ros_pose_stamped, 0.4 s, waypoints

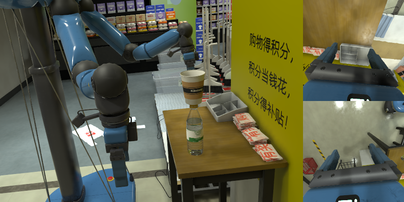R 287 -800 214, 0 0 -100, 0 100 0, 94. L 599 -78 216, 10 -6 -99, 9 99 -5, 94. Camera 359 -1382 596, 2 94 -35, 99 -6 -9
right_pose: {position: {x: 0.2874, y: -0.8000, z: 0.2137}, orientation: {x: 0.000, y: -1.000, z: 0.000, w: 0.000}}
right_gripper: {position: 0.0940}
left_pose: {position: {x: 0.5986, y: -0.0778, z: 0.2160}, orientation: {x: 0.045, y: 0.997, z: -0.026, w: 0.051}}
left_gripper: {position: 0.0940}

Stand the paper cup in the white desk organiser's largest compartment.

right_pose: {position: {x: 0.2873, y: -0.8001, z: 0.2134}, orientation: {x: 0.000, y: -1.000, z: 0.000, w: 0.000}}
left_pose: {position: {x: 0.5883, y: -0.1697, z: 0.2272}, orientation: {x: 0.171, y: 0.958, z: -0.104, w: 0.204}}
